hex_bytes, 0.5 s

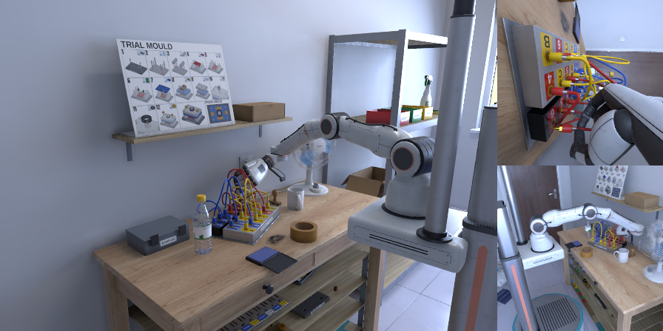R -67 543 1612, -81 58 4, -12 -9 -99, 0, tips 25 55 155, 27 77 157, 9 64 89, -15 61 79, -31 59 72. Base. Camera 641, 0 25 97, 100 0 0

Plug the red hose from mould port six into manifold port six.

7F18638267127DB8B5FFF8138717B78187917B9800800800800800800800800800800800800
